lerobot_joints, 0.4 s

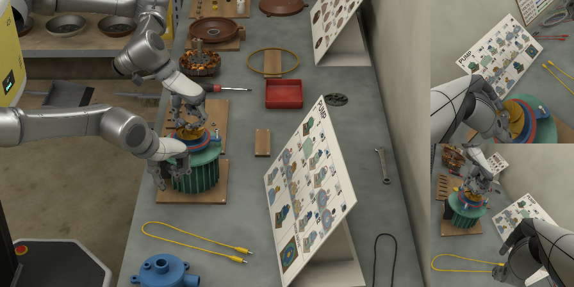R joints 95 91 -106 125 92 -30 6, 576 -327 225, 0 0 -100, 72 70 0, 13, tips 15 30 134, 16 71 135, 7 47 81, -11 43 72. L joints 70 32 -72 118 40 -87 83, 592 -48 185, -1 -1 -100, -97 26 1, 6, tips 17 -35 122, 18 -67 124, 7 -47 74, -11 -43 65. Torso joints 723. Base. Camera 798 -1569 1246, -7 80 -59, 100 6 -4
{"right_j1.pos": 94.7, "right_j2.pos": 91.1, "right_j3.pos": -105.9, "right_j4.pos": 124.7, "right_j5.pos": 91.6, "right_j6.pos": -29.6, "right_j7.pos": 6.5, "right_grip.pos": 13, "right_thumb_x.pos": 15.1, "right_thumb_y.pos": 29.6, "right_thumb_z.pos": 134.3, "right_index_x.pos": 16.1, "right_index_y.pos": 71.5, "right_index_z.pos": 135.1, "right_middle_x.pos": 6.8, "right_middle_y.pos": 46.8, "right_middle_z.pos": 80.7, "right_ring_x.pos": -11.0, "right_ring_y.pos": 43.2, "right_ring_z.pos": 71.5, "left_j1.pos": 70.3, "left_j2.pos": 31.9, "left_j3.pos": -71.8, "left_j4.pos": 117.7, "left_j5.pos": 39.8, "left_j6.pos": -87.3, "left_j7.pos": 82.8, "left_grip.pos": 6, "left_thumb_x.pos": 17.1, "left_thumb_y.pos": -34.6, "left_thumb_z.pos": 122.0, "left_index_x.pos": 18.5, "left_index_y.pos": -67.3, "left_index_z.pos": 123.6, "left_middle_x.pos": 7.1, "left_middle_y.pos": -46.8, "left_middle_z.pos": 73.6, "left_ring_x.pos": -10.5, "left_ring_y.pos": -43.1, "left_ring_z.pos": 65.5, "t1.pos": 723.1, "forward.pos": 0.0, "left.pos": 0.0, "turn_left.pos": 0.0}

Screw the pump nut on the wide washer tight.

{"right_j1.pos": 94.7, "right_j2.pos": 91.0, "right_j3.pos": -106.0, "right_j4.pos": 124.9, "right_j5.pos": 91.1, "right_j6.pos": -29.6, "right_j7.pos": 7.0, "right_grip.pos": 12, "right_thumb_x.pos": 15.4, "right_thumb_y.pos": 30.1, "right_thumb_z.pos": 134.4, "right_index_x.pos": 15.9, "right_index_y.pos": 71.6, "right_index_z.pos": 135.1, "right_middle_x.pos": 6.9, "right_middle_y.pos": 46.8, "right_middle_z.pos": 80.0, "right_ring_x.pos": -11.0, "right_ring_y.pos": 43.2, "right_ring_z.pos": 71.6, "left_j1.pos": 74.6, "left_j2.pos": 25.0, "left_j3.pos": -74.9, "left_j4.pos": 113.9, "left_j5.pos": 42.1, "left_j6.pos": -105.9, "left_j7.pos": 110.5, "left_grip.pos": 1, "left_thumb_x.pos": 18.4, "left_thumb_y.pos": -40.5, "left_thumb_z.pos": 122.9, "left_index_x.pos": 18.5, "left_index_y.pos": -66.5, "left_index_z.pos": 124.0, "left_middle_x.pos": 6.6, "left_middle_y.pos": -47.5, "left_middle_z.pos": 79.9, "left_ring_x.pos": -10.5, "left_ring_y.pos": -43.1, "left_ring_z.pos": 71.3, "t1.pos": 723.8, "forward.pos": 0.0, "left.pos": 0.0, "turn_left.pos": 0.0}
